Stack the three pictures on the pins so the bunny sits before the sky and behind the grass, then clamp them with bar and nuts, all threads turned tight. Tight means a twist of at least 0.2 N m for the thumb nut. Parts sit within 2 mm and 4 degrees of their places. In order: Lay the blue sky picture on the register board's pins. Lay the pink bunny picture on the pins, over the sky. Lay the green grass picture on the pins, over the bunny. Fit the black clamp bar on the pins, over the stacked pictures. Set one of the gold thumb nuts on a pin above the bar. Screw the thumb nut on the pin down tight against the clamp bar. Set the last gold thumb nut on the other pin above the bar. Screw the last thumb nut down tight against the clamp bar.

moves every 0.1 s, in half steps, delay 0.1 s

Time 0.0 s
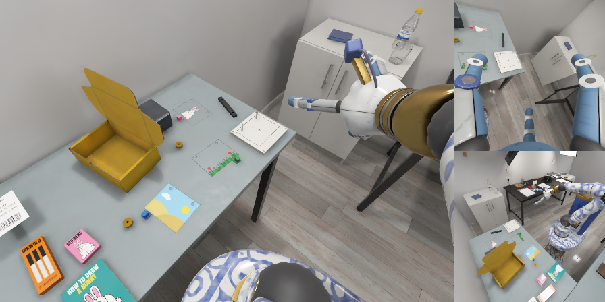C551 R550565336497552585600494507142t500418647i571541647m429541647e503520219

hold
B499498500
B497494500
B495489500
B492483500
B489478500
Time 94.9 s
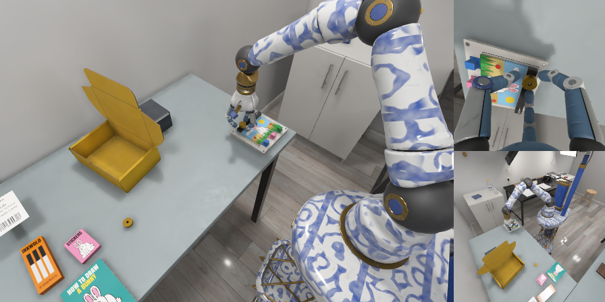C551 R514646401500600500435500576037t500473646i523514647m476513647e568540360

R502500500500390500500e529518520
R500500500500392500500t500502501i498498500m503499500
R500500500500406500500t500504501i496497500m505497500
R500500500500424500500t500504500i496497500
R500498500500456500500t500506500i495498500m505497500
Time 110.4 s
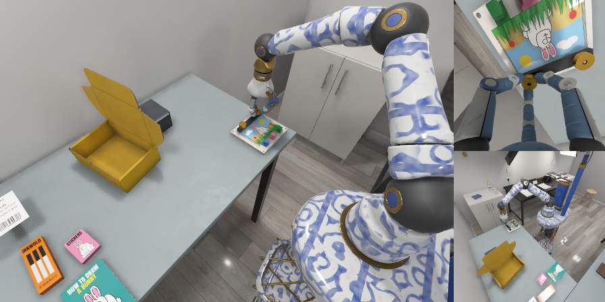C551 R529646419501600501402500521020t500482646i515509645m484507646e584550370

R495502495500620502500
R494502497500618502500t501512494i482490489m517496492
R494502497498620500500
R494502497498618500500
R494500497500620500500t501511495i484489490m518496492e474488486
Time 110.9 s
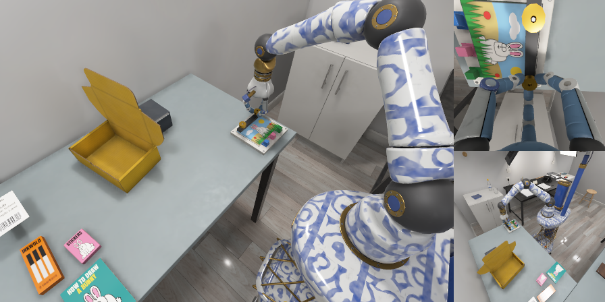C551 R529646418500600500474500597020t500483646i515510645m483508646e577545366

R496500497500620500500
R496500499500618500500
R496500499502618500500
R496500499502618500500
R496500499500620500500e473494488
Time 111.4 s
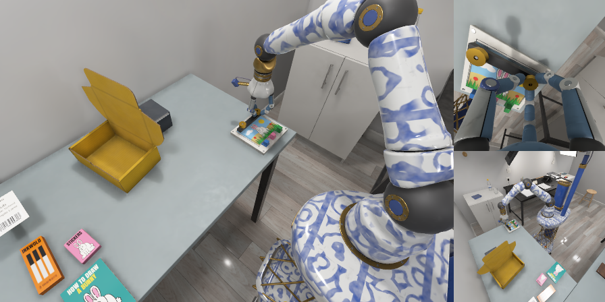C551 R529646418500600500574500567020t500484645i516510645m485510646e569542362

R498500500500620500500
R498500500500620500500
R498500500500616498500t501508497i486492493m512495495
R500500500500602498500t500503499i494498498m503498499
R500500500500582498500t500499500i499501500m499500500e483498491
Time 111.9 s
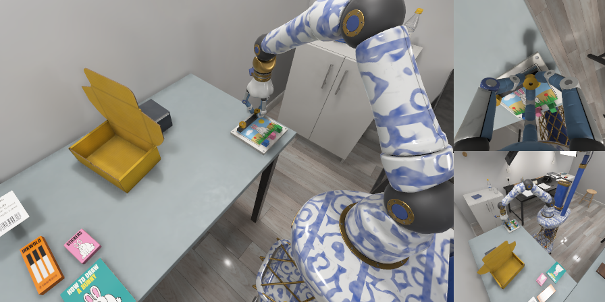C551 R528646418500600500594500466020t500483646i519509646m486510646e561540358

R500500500500546500500i500501500m498501500
R502502500500516500500t500499500i500502500m497501500
Rt500498499i501502499m497501500
Rt500494499i504503499m494503500
Rt500493500i504503500m494502500
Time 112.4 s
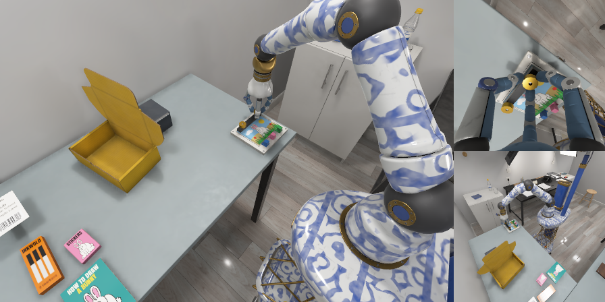C551 R528646418500600500580500440026t500480646i520511646m483512646e559540357

Rt500494501i503502501
R500498500500494500500i500501501
R500498500500468500500
R500500500500436500500
R500500500500406502500
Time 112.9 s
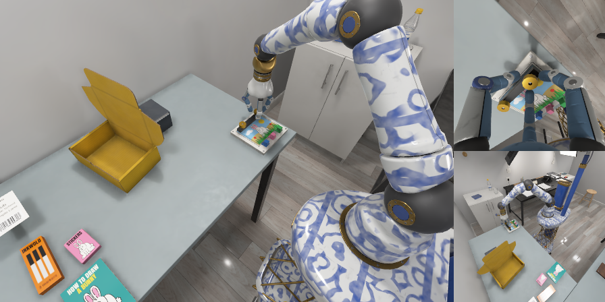C551 R528646418500600500589500454037t500474646i523514646m478513646e559540357

R500498500500390502500
R500498500500384502500e534504515
R500500500500380502500
R500500500500382502500
R500500498500382502500
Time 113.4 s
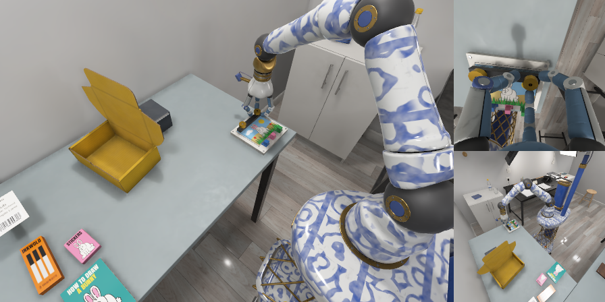C551 R528646418500600500584500554036t500474646i523514646m478513646e567541361

R500500500500382500500e534510517
R500498500500382500500
R500498502500382502500
R500500500500382502500
R500500500500382500500e530518515
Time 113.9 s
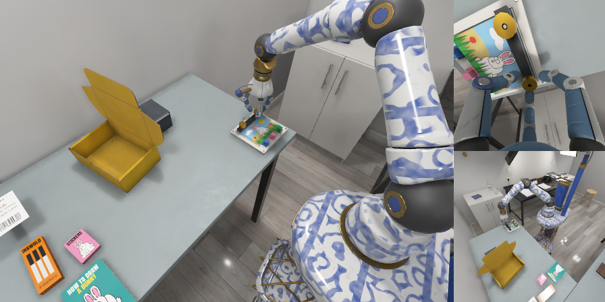C551 R528646418500600500490500599036t500474646i523514646m478513646e575543365

R500498500500382500500
R500498500498382500500
R500498500498382500500
R500500500500382502500e528520516
R500500500500382502500
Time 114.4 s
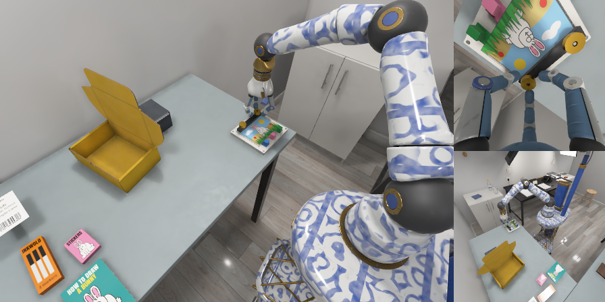C551 R528646418500600500407501536036t500474646i523514646m478513646e581548368

R500500500500382500500
R498500500500382500500e522524513
R500498500500382502500
R502500500500382502500
R500500500500382500500
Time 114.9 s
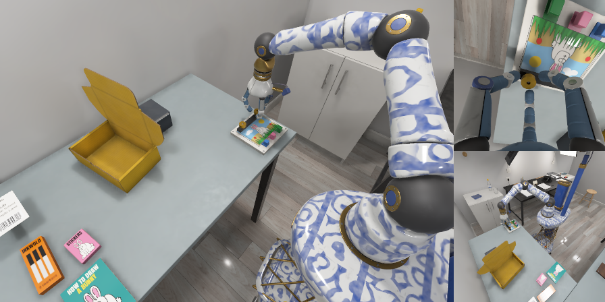C551 R529646418500600500426500433036t500474646i523514646m478513646e588554372

R498498500502382500500e519524511
R500498500500380500500
R502500500500384500500t500502500i498499500m501499500
R500500500500398502500t500504500i497497500m503498500e517522509
R500498500500418502500t500504500i497497500
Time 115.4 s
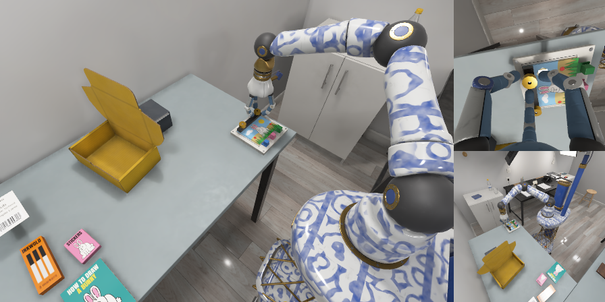C551 R528646418500600500525500403035t500474646i522513646m478513646e593559375

R500500500500452500500t500504500i496498500m503498500
Rt500504500i496498500m503498500
R500500500500498500500t500504500i496498500m503498500
Rt500504500i501500500m503498500
Rt500499500i501501500m503498500
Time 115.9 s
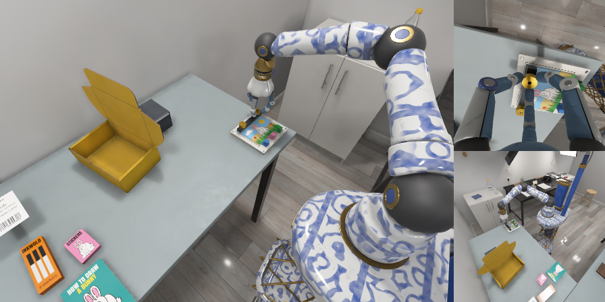C551 R529646418500600500552500415024t500480646i518511647m482510646e594562376

R498500500500506500500t500499500m504498500
R500500500500532500500t500503499i496498499m502498499
R500500500500564500500t500508497i490494496m507495496
R500500500500594500500t500510496i488493494m509494494e491484495
R500500500500610498500t500510496i488493494m511493494
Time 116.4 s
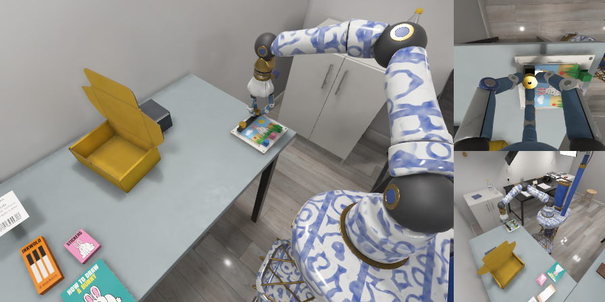C551 R528646418500600500522500402021t500482646i517510646m485510646e593560375

R500498500500618498500t500511495i487492493m512491493
R500498500500618500500t500513494i486492492m513491492e483478489
R500498498500618500500t500514493i484491491m514489491
R500498498500620500500
R500498498500620500500i485491492e481478489
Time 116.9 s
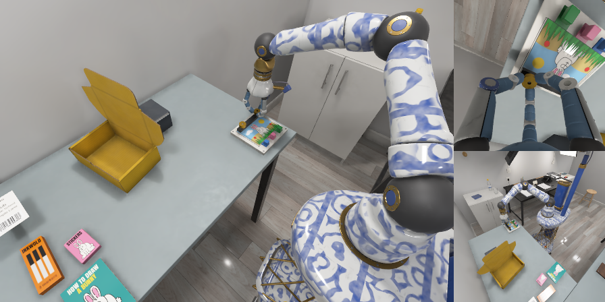C551 R528646419500600500423500436020t500482646i516510645m486509645e589554373

R500498498500618500500
R500498498498620500500
R498498498498618500500e475482488
R498498498500618500500
R498498498500618498500
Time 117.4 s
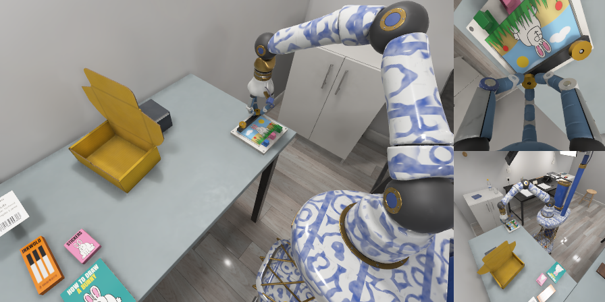C551 R529646419500600500408500540020t500482646i515510645m485509645e583549369

R499498496500620498500e475484488
R498498498500620500500
R498498498500618500500i487490492
R496498497500618500500
R496498497500618500500
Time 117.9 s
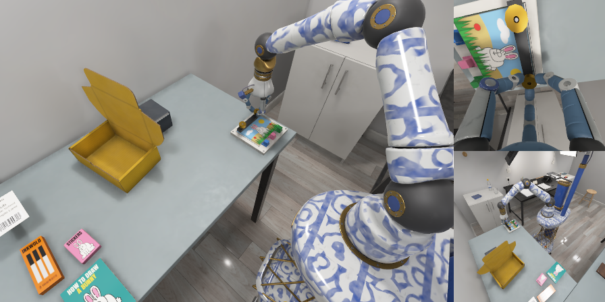C551 R529646419500600500495500600020t500482646i515510645m485509645e576544365

R496498497500618500500e474488486
R496498497500618500500
R496498497500618500500
R496498499500618498500
R496498499500618498500e472494486
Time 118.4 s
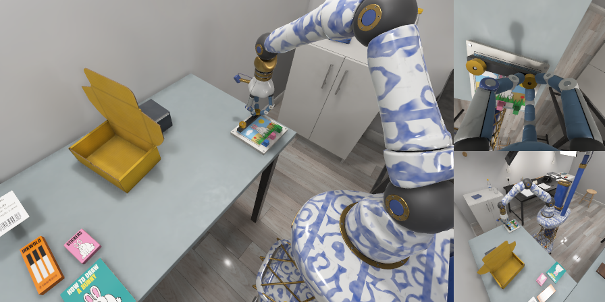C551 R529646418499600500587501550020t500482646i515510646m485510645e568541361

R498498500502620498500
R498498500502618498500t500510496i490491495m511491494
R498498500500602500500t500504498i496497498m504497498
R498498500500582500500t500499500i500501500m499500500
R500500500500548500500t500499500i500501500m499500500
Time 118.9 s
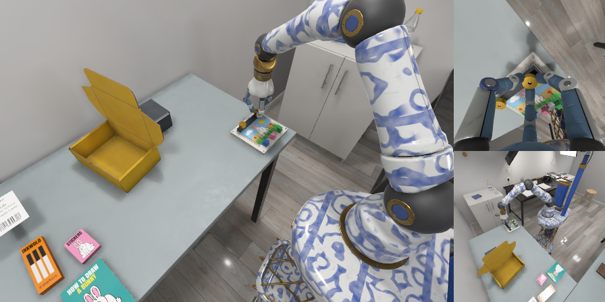C551 R529646418499600500588501452021t500482646i517511646m485510646e560540357

R500500500t500498500i501501500m498500500
Rt500498500i501501500m498500500
Rt500495500i504502500m495502500
Rt500495500i505502500m495502500
Rt500496500i504501500
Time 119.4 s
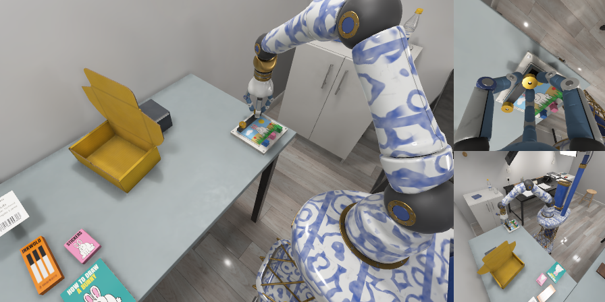C551 R528646418500600500580501440029t500477646i519513646m481512646e559540356

R500500500500494500500t500497500m497501500
R500500500500468500500e513500506
R500500500500436500500
R502498500500408500500
R500498500500390500500
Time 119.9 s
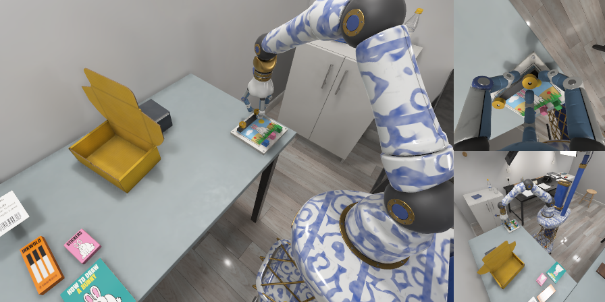C551 R528646418500600500595500469036t500473646i522513646m477514646e561540358

R500500500500382502500e534506517
R500500500500382502500
R500498500500382502500
R500500498500382500500e532510517
R500500500500382500500
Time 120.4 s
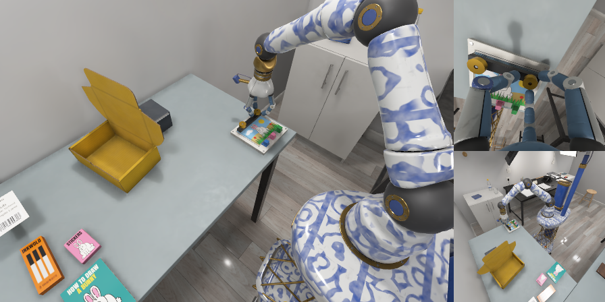C551 R528645418500600500571500570037t500473646i522513646m477514646e568541361

R500500500500382500500
R500498500500382500500
R500500500498382502500e532516517
R500500500498382502500
R502500500500382500500
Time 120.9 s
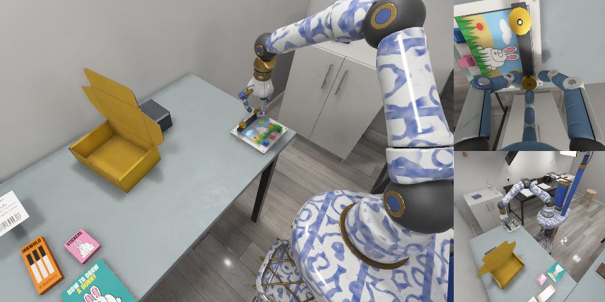C551 R528646418500600500469500595037t500473646i522513646m477514646e576544365

R500500500500380500500e528520516
R500500500500382500500
R500500502500382502500
R498498500500382502500
R500498500500382500500e526524514
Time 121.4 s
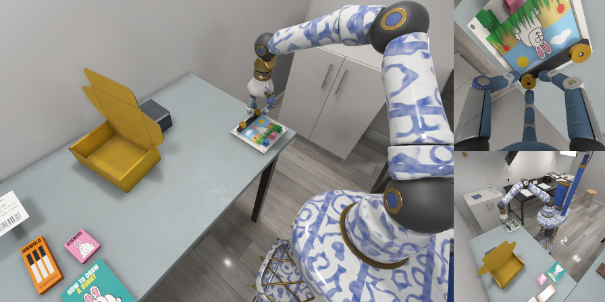C551 R528646418500600500401500515037t500473646i522513646m477514646e583549369

R500500500500382500500
R500500500500382500500
R500500500500382500500
R500500498500382500500e523526511
R500500500500382502500
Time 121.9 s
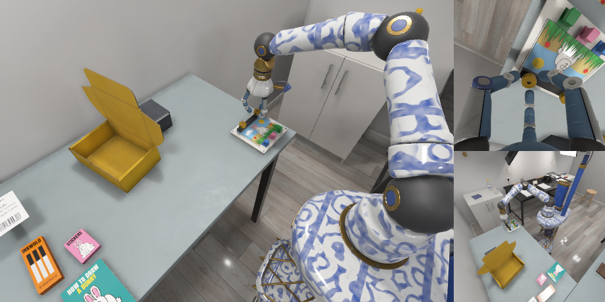C551 R528646418501600500442500418037t500473646i522513646m477514646e589555373

R500500500500380502500
R500500500500382500500t500502500i498499500m501499500
R500500500500398500500t500504500i496498500m503498500e515522508
R500500500500418500500
R500500500500452500500t500504500i496497500m503498500
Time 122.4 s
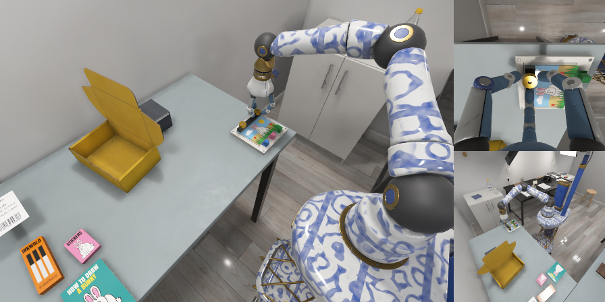C551 R528646418500600500540500408032t500476646i520512647m479513646e594561375

Rt500504500i496497500m503498500
Rt500504500i496497500m503498500
Rt500504501i500500499m503498501
R500500500500506500500t500499500i501500499m503498500
R500500500500532500500m504498500
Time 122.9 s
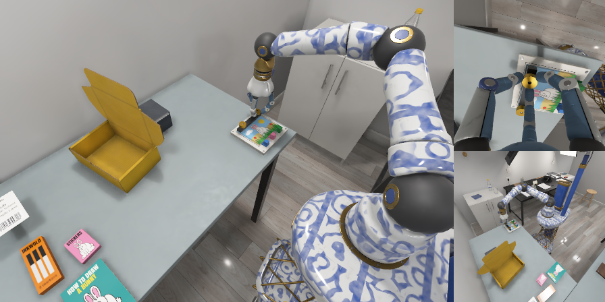C551 R529646418500600500551500414024t500480647i518511647m483510647e594562376

R500500500500564500500m505497500
R500498500500594500500t500504499i496498499m503498498e491484495
R500498500502610500500t500510497i489495496m509494495
R500500500500616500500t500514494i484491492m515489490
R500500500500618500500t500514493i484491491m517489489e481478491
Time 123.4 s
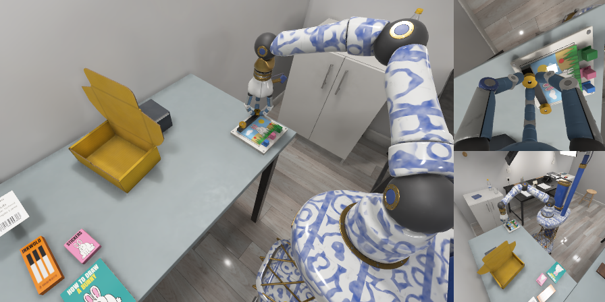C551 R528646418500600501479501402021t500481646i517510646m485510646e592558374

R500500498500618498500m516490490
R500500498498618498500t500513494
R500498498498620500500m516491491e481480489
R501498496500620500500
R501500496500620500500
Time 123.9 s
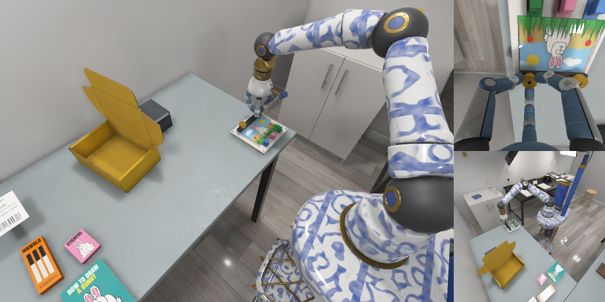C551 R529646419500600500403500475020t500482646i517509645m486509646e587552371

R499498496500620500500e479480489
R499498496500618500500
R499500496498618500500
R497500495498618500500
R497498495500620500500e474484486
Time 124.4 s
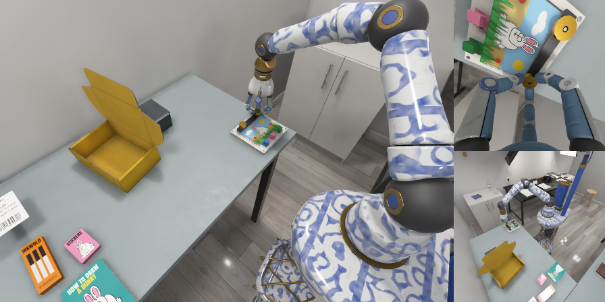C551 R529646419500600500434500575020t500482646i516509645m485509646e581547368

R497500495500620500500m517492491
R496500497500618500500
R494500497500618498500
R494500497500618498500e472490486
R496500499500618500500
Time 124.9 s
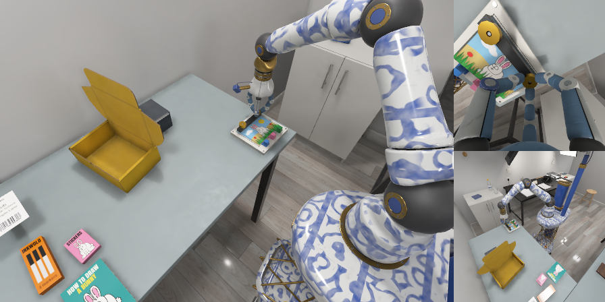C551 R529646418500600500538500593020t500482646i516510645m486510646e573543364

R496500499500618500500
R496500499500620500500
R496500501502618500500
R498500502500618498500e471496488
R498500502500614498500t500509496i488493494m513493493
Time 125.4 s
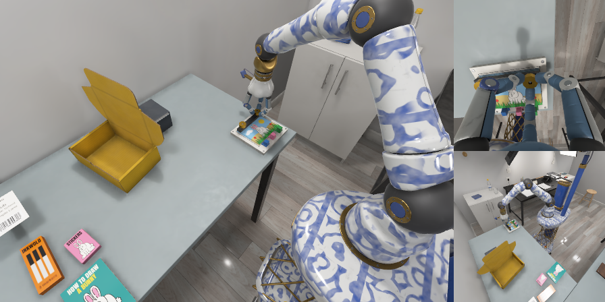C551 R529646418499600500600500507020t500483646i517510645m486510646e565540359

R500500502500602498500t500503499i496497498m504498498
R500500500500582500500t500499500i501500500m499500500
R500500500500548500500t500499500i501501500m499500500
Rt500498500i501501500m498501500
R500500500500502498500t500498500i501501500m498501500
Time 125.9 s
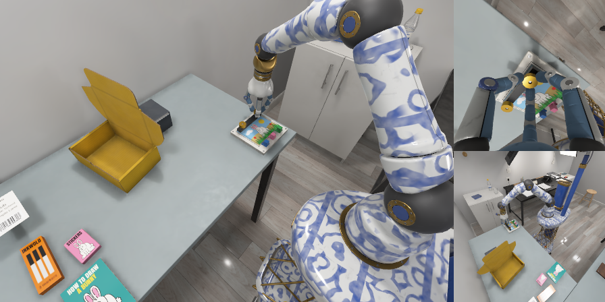C551 R528645418500600500580500440024t500481646i519511646m484511647e559540357

Rt500495500i504503500m494503500
Rt500494500m494502500
hold
R500500500500494500500
R500500500500468502500
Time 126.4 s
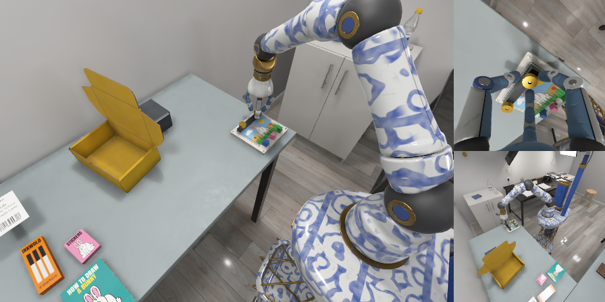C551 R528646418500600500581500441036t500474646i523513646m478513647e559540357

R500500500500436502500m499500500e523500509
R502498500500408500500i500500501
R500498500500390500500
R500500500500384502500
R500500500500382502500e536506517
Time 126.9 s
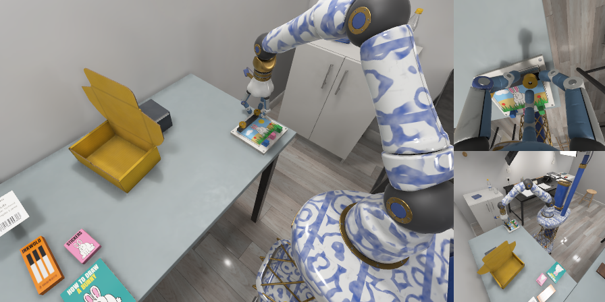C551 R528645418500600500599500512037t500474646i523514647m477513647e564540359

R500500500500380502500
R500500500500380502500
R500500500500382500500
R500498500500382500500e532514517
R500498500500382502500
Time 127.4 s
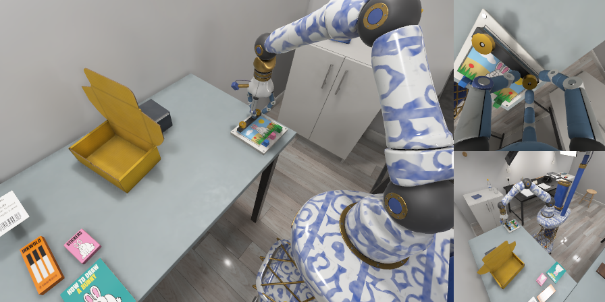C551 R528646418500600500534500594037t500474646i523514647m477513647e572542363

R502500500500382502500
R500500500500382500500
R500500500500382500500
R500500500500380500500e530522519
R500500500500382500500
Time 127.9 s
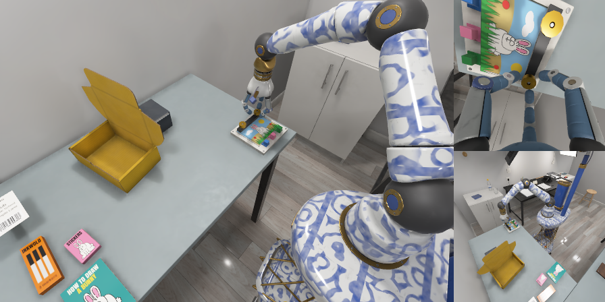C551 R528645418500600500431500572037t500474646i523514647m477513647e579546367

R500500500500382500500
R498500500500382500500
R500500500500382500500e524524514
R500500500500382500500
R500498500500382500500
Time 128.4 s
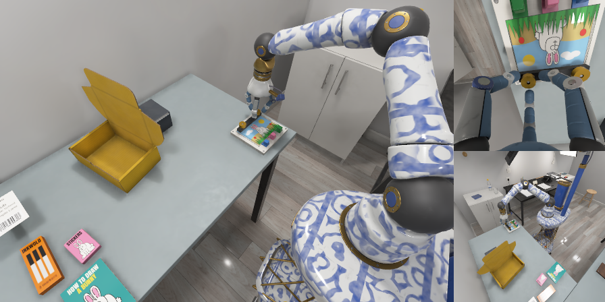C551 R528646418500600500404500471037t500474646i523514647m477513647e586551371

R500500500500382500500
R500500500500380500500e522528513
R500500500500382502500
R500500500500382502500
R500500498500384500500t500502501i497498500m502498500
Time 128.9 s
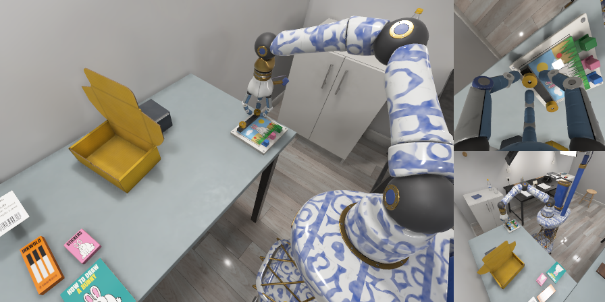C551 R529646419500600500483500401037t500474646i523514647m477513647e592558374

R498500500500398500500t500504501i495497500m504497500e513522508
R500500500500418500500t500504500
R500500500500452500500t500506500i495497500m505498500
Rt500506500i495497500m505498500
Rt500505500i499499500m505498500
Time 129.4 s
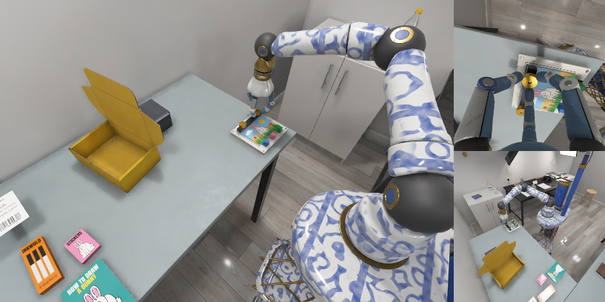C551 R528646418500600500552500415026t500479647i518511647m482511647e595562376

R500500500500500500500t500501500m504497500
R500500500t500502499i496498498m501499499
Rt500508497i489493495m507495496
R500500500500506500500t500512494i484490492m512493493
R500500500500534500500
R500498500500564500500t500511495e494490497
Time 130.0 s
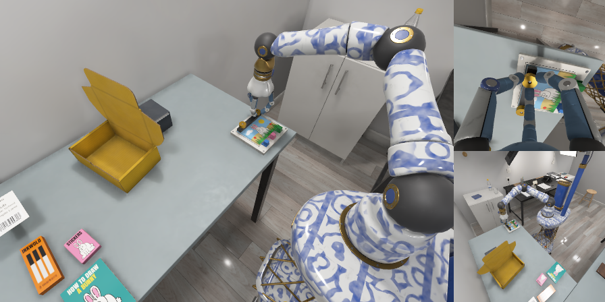C551 R529646418500600500551500414021t500482647i517511647m485509646e594562376

R500498500500592500500m511492494
R500498500500610500500t500512495i485491492m512491493
R500498500500618498500t500513494i483490491m514490492e483478491
R500498500500620498500t500515493i482489490m515490491
R500498498500618500500i481489490m516489491
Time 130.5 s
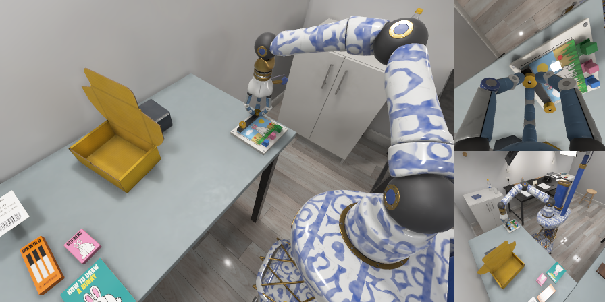C551 R528646419500600500468500405020t500482647i517510647m486509646e591558374

R500498498500618500500e481478489
R500498498500620500500
R498498498500620500500
R498498498500618500500e477478489
R498498498498618500500
